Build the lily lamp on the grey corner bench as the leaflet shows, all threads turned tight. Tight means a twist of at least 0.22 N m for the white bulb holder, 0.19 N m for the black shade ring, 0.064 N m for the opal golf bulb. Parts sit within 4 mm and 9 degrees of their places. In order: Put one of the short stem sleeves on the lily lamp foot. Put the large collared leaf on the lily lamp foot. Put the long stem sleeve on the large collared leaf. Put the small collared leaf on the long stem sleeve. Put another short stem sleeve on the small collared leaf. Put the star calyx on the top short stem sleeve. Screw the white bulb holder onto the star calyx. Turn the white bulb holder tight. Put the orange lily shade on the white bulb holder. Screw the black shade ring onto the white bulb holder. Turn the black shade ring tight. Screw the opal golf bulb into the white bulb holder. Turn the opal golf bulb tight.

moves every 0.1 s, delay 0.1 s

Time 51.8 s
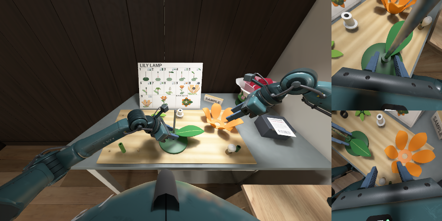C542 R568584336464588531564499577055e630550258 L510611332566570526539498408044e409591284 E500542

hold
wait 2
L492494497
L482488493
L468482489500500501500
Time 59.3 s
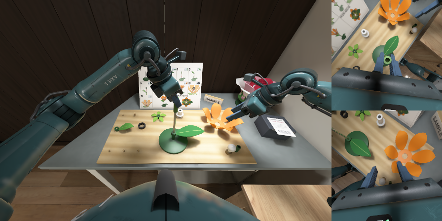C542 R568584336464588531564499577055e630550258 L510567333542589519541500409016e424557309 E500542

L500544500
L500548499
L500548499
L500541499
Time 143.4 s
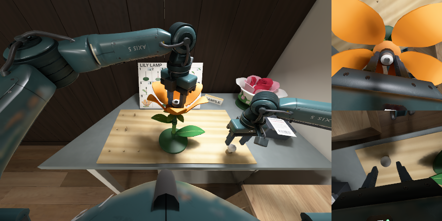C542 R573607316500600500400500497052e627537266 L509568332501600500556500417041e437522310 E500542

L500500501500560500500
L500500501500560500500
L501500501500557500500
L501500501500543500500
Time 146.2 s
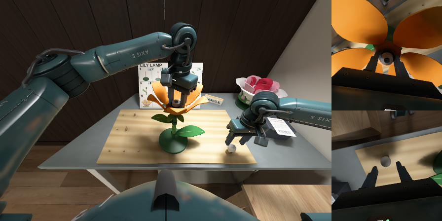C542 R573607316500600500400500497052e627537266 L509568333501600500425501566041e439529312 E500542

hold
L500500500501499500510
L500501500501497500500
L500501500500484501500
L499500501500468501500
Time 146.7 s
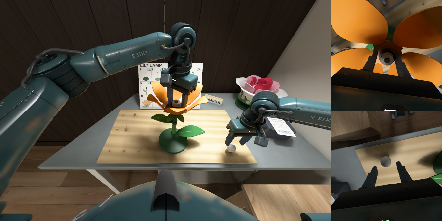C542 R572607316500600500400500497052e627537266 L509568332501600501424500565051e438529312 E500542

L499499501500454500500
L499499500500444499500
L499500500500440500500
L498500500500439500500
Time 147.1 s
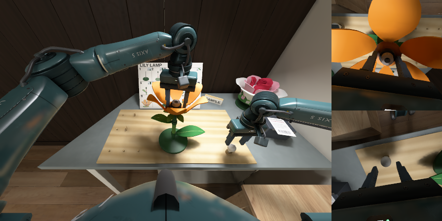C542 R573607316500600500400500497052e627537266 L509568333501600500401501510051e438529312 E500542

L499500500500438500500
L499500499500439500500e496492498
L499500499500439500500
L499500499500439500500
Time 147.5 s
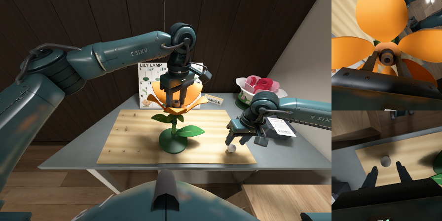C542 R573607316500600500400500497052e627537266 L509568332501600500437500422051e437525311 E500542

L500500499500439500500
L500500499500439500500
L500500499500439500500
L500500499501438500500
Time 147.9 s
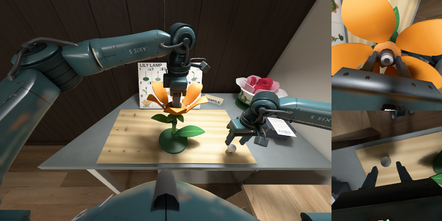C542 R573607316500600500400500497052e627537266 L508568332501600500509500400051e437524311 E500542

L501500499501439500500
L501500499500440500500
L501500499500448500500
L501500500500459500500
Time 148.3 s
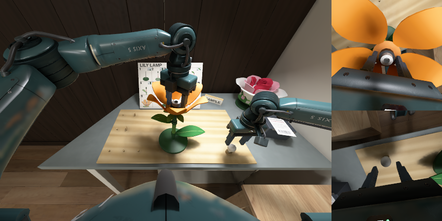C542 R573607316500600500400500497052e627537266 L509568332501600500583499444051e437521310 E500542

L501500500500476500500
L500500500500491500500
hold
hold
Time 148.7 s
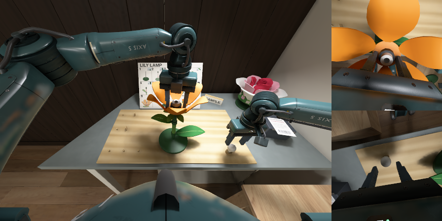C542 R573607316500600500400500497052e627537266 L509568332501600500598499480051e437520310 E500542

hold
L500500500500500500460
L500500500500500500460
L499500500500500500460
L500500500500500500490
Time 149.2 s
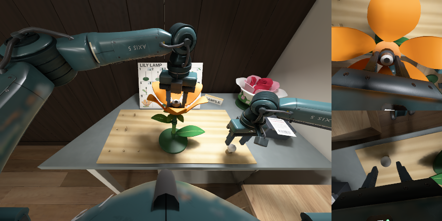C542 R573607316500600500400500497052e627537266 L509568332501600500598499480042e437520310 E500542

L500500500500501500490
L500500500500508500490
L500500500500519500500
L499500500500536500500
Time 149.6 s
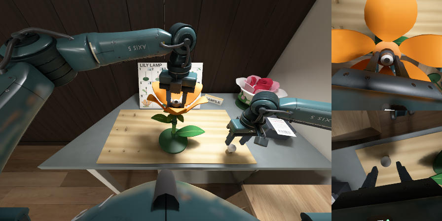C542 R573607316500600500400500497052e627537266 L509568332501600500596499473041e437520310 E500542

L499501500500550500500
L499501501500557500500
L499501501500559500500
L500501501500559500500
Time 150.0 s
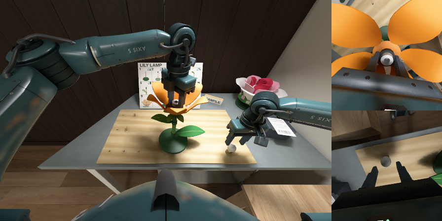C542 R573607316500600500400500497052e627537266 L508568332501600501554500416041e437523310 E500542

L500501501500559500500
L500501501500559500500
L500501501500559501500
L500501501500559501500
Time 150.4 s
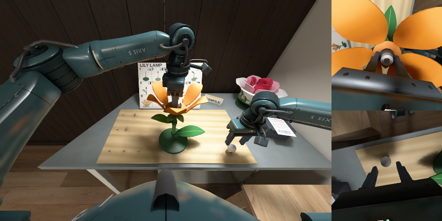C542 R572607316500600500400500497052e627537266 L508568332501600500472501404041e437525311 E500542

L501501501500559501500
L501501500500559501500
L501501500500559501500
L501501500500559501500
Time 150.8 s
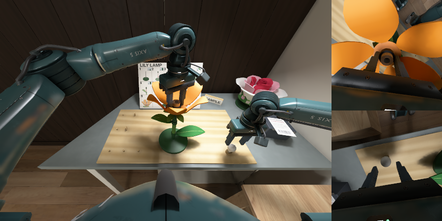C542 R573607316500600500400500497052e627537266 L509568333501600500409501458041e437528312 E500542

L501501500500559501500
L501501500500554501500
L501501500500548501500
L500501500500540501500
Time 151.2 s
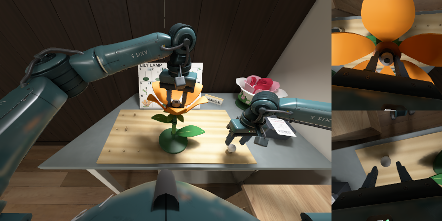C542 R573607316500600500400500497052e627537266 L509568333501600500407501536041e438529312 E500542

L500501500500532501500
L500501500500524501500
L500501500500517501500
L500501500501511501500
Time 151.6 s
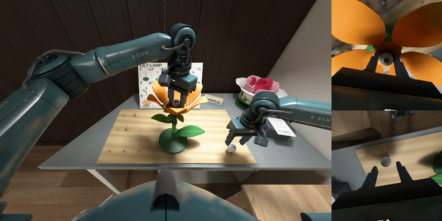C542 R573607316500600500400500497052e627537266 L509568333501600500432501573041e438530312 E500542

L500501500501507501500
L500501500501504501500
hold
hold
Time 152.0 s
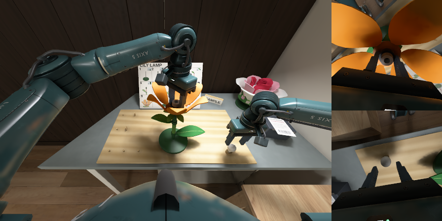C542 R573607316500600500400500497052e627537266 L509568332501600500437501577041e439530312 E500542

R501509500 L500500500
R502517499500499501500 L500500500501501501510
R502521499
R502519499
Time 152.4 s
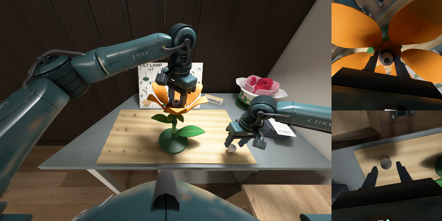C542 R573612315499600500400499496052e627538266 L509568332501600500437500578049e439530312 E500542

R501517500 L500499500500500500500
R500513500501500500477
R500507500
hold
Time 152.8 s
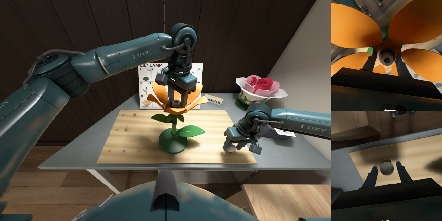C542 R573619315499600501400499496042e627540267 L509568332501600500437500578051e439530312 E500542

R500500500
hold
R500500500500500500493
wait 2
R500489500 L500489500
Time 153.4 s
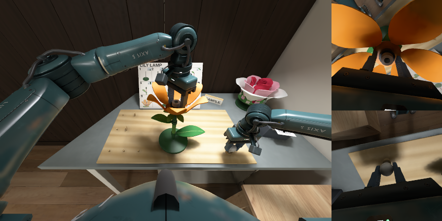C542 R573619315499600501400499496033e627540267 L509568332501600500437500578051e439530312 E500542

R498475501 L499475500500500500504e502480497
R493458503500499500500 L492458500500498500500e496462492
R487447504500497500500 L483450501499493501500e491456488
R480441506499494500500 L471455502498479502500e483458485
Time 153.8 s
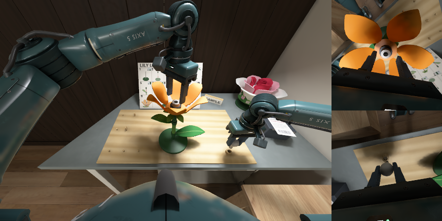C542 R571606316499600501400499495033e627538266 L507556333500600500435500576055e438522310 E500542

R476439508499490500500 L465468502496467503500e480463484
R474438509500487500500 L469481502495465503500e482475487
R473438508500484500500 L476490501496469503500e487482489
R474439508500482500500 L479495500495467502500e486486490
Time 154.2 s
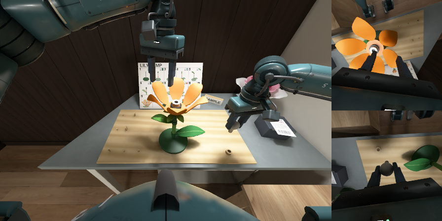C542 R560577320499600501403499477033e621526275 L494543333498600493407500538055e430505303 E500542

R474439508500481500500 L477495500494462501500e482490491
R473438509500480500500 L474497501493455500500e477496492
R472439509500479500500 L473499500492450499500e472500492
R468443510500480500500 L473502500492447498500e466501489
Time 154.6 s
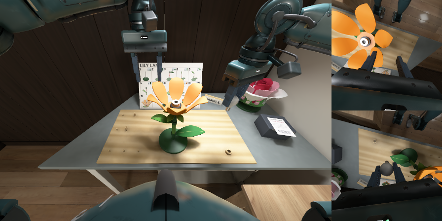C542 R549551323499600500414500450033e611514284 L483542333505598483403501475055e420503300 E500542

R462450512500481500500 L475504501493446497500e463502486
R452467515500482500500 L476507502494446495500e461504483
R444486518500484500500 L477509504494447494500e458509481
R441503519500487500500 L478511504496447492500
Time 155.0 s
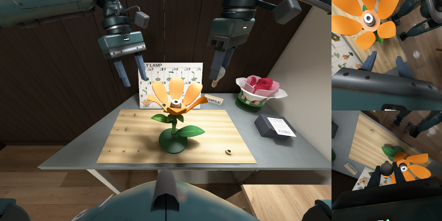C542 R533536328500600500428499431033e597506291 L474544334523596484441501419055e408504295 E500542

R444515518501490501500 L478515505497447492500
R456529514501494501500e467508517 L476517506499446492500
R469538511501497501500e480512513 L473519507500447492500
R485536506 L469523508502450493500
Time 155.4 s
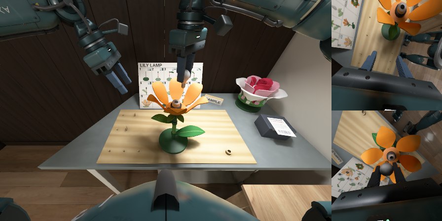C542 R512544335500600500437500422033e579506301 L464550336539592506514501401055e391508284 E500542

R495527502 L466525508503456494500
R500515501500500500500 L469522505502470496500e479512475
L477516503501486498500e488508484
R501501500 L488509502500495500500
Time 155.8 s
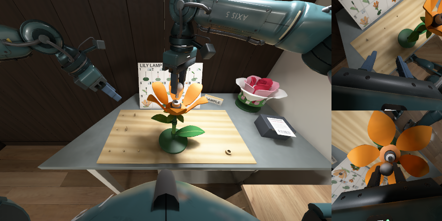C542 R509554336499600500438500421033e577511304 L451560339537588530563500422055e378514271 E500542

L496503501
hold
hold
R498501493
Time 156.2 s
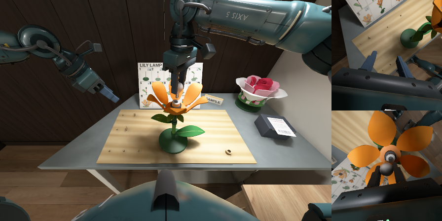C542 R509554336499600500438500421033e577511304 L449561339536588530565500424055e377514269 E500542

R497502487501500500500
R497502489
R499503495
R500504499
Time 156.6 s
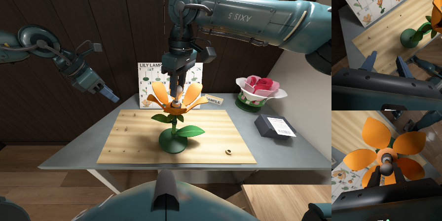C542 R508554332499600501438500421033e578511303 L449561339536588530564500424055e377514269 E500542

R500505501
R500504500
R500504500
hold
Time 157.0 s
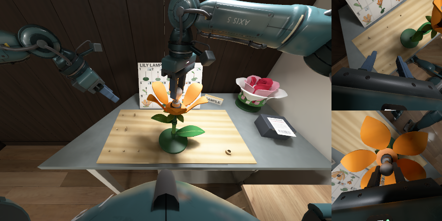C542 R508556332499600501438500421033e578511304 L449561339536588530564500424055e377514269 E500542

R500501500
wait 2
R500503500
R500505500
R500506500
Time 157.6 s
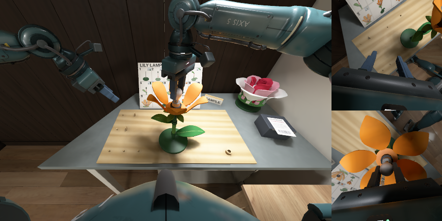C542 R508557332499600501438500421033e578512304 L449561339536588530564500424055e377514269 E500542

R500505500500502500500
R500504500499514500500
R501503501499530500500e500493497
R501503500499545500500
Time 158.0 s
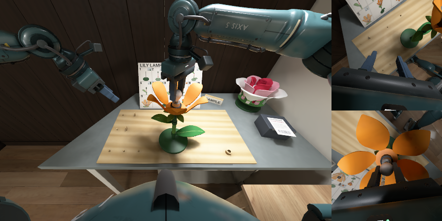C542 R508558332499600501432501426033e578512304 L449561339536588530564500424055e377514269 E500542

R501503500499556500500
R501503500499561500500
R501503500499562501500e499489495
R501503500499561501500
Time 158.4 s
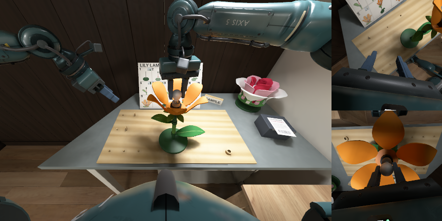C542 R509558332500600502400501492033e578508302 L449561339536588530564500424055e377514269 E500542

R501503500499561501500e498486493
R501503500500562501500
R501503500500562500500
R501502499500562500500
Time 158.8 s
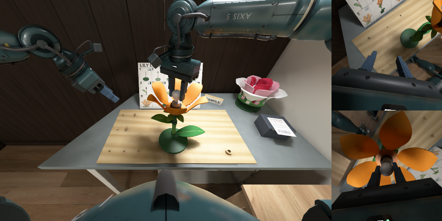C542 R509558332501600501439500579033e576501299 L449561339536588530564500424055e377514269 E500542

R501502499500562500500e495485492
R500502499500562500500
R500502499500561500500
R500502499500562500500e491484490
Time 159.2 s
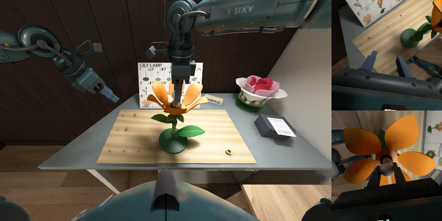C542 R509559332500600500523500597033e574495296 L449561339536588530564500424055e377514269 E500542

R500502499499561500500
R499502499499562500500
R499502499499562500500e488484489
R499502499499561500500
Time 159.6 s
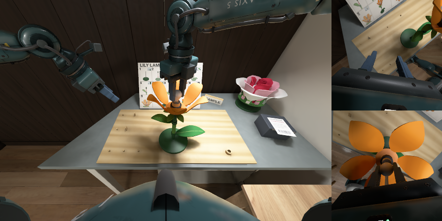C542 R509559332500600500584500554033e571490292 L449561339536588530564500424055e377514269 E500542

R499502499499561500500
R499501499499562500500
R499501500499560500500e492492494
R499501500500551500500e499499500
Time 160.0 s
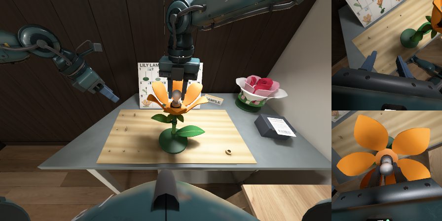C542 R509559331500600500591500458033e565483287 L449561339536588530564500424055e377514269 E500542

R499501500500539500500e502503502
R499501500500522500500
hold
R499501500500502501500
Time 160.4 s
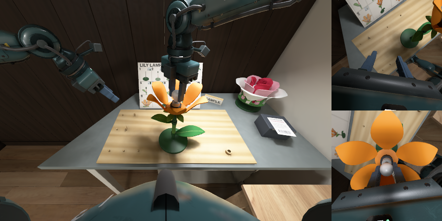C542 R509559332500600500561500421033e565484287 L449561339536588530564500424055e377514269 E500542

hold
hold
R499501500500499500511
hold
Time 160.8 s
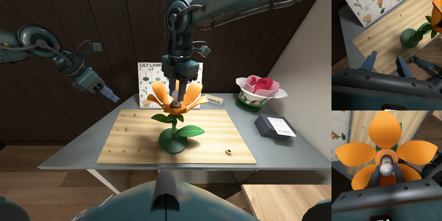C542 R509559332500600500560500420033e566484287 L449561339536588530564500424055e377514269 E500542

R500500500
hold
hold
hold
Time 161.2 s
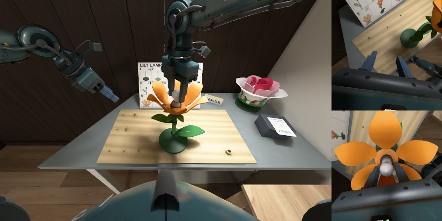C542 R509559331500600500561500421044e566484287 L449561339536588530564500424055e377514269 E500542

R500500500500482500500
R501500500500464500500
R501500500500451500500
R501500500500444500500
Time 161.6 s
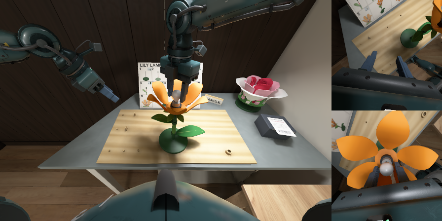C542 R509559331500600500579500439044e568486289 L449561339536588530564500424055e377514269 E500542

R501500500500439500500
R501501500500439500500
R501501500501439500500e508513509
R501500500500439500500
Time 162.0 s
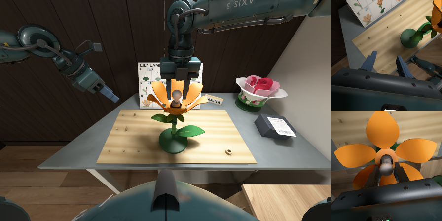C542 R509559331500600499596500529044e574494295 L449561339536588530564500424055e377514269 E500542

R500500500500439500500
R501500501500439500500
R501500501500439500500e506513507
R501500501500439500500
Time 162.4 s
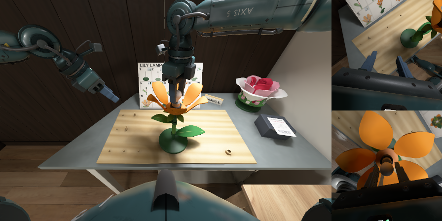C542 R509559331501600500548500588044e576499298 L449561339536588530564500424055e377514269 E500542

R500500501500439500500
R500501501500439500500e503513506
R500501501500439500500
R499500501500440500500
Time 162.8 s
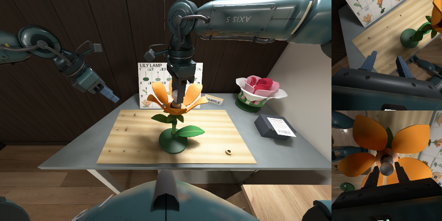C542 R509559332501600501453500588044e578506301 L449561339536588530564500424055e377514269 E500542

R499500501500445500500
R499500501500455500500e501507503
R500500500500473500500
R500500500
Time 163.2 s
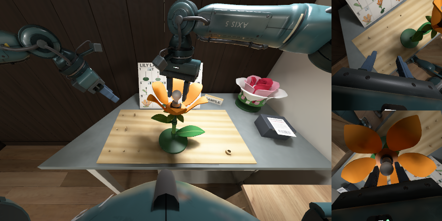C542 R509559332500600501408500540044e578510303 L449561339536588530564500424055e377514269 E500542

hold
R500500500500500500500
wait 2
R499500500
R499500500500500500485
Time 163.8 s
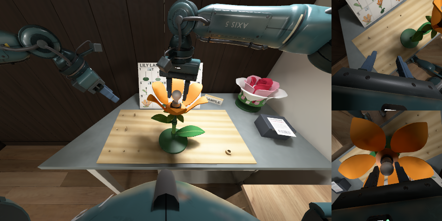C542 R509559332500600501405500531044e578510303 L449561339536588530564500424055e377514269 E500542

hold
hold
R500500500500500500491
R500500500500502500500
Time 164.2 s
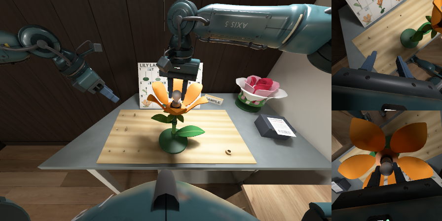C542 R509559332500600501405500531033e578510303 L449561339536588530564500424055e377514269 E500542

R500500500500511500500
R500500500500523500504
R500500499500539501500
R500500499500551501500e500489495
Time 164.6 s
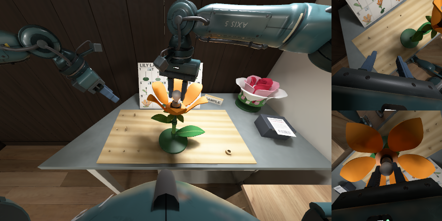C542 R509559332501600501411500546033e578509303 L449561339536588530564500424055e377514269 E500542

R500500499500557500500
R500500499500559500500
R500500499500560501500e498487493
R499500499500560501500
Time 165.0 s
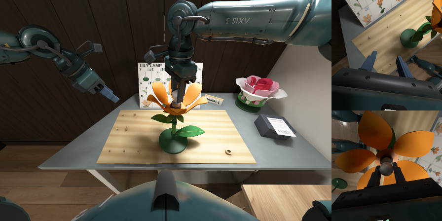C542 R509559332501600500470500595033e577505301 L449561339536588530564500424055e377514269 E500542

R499500499500559500500
R499500499500559500500e494485492
R499500499500559500500
R498500499500559500500
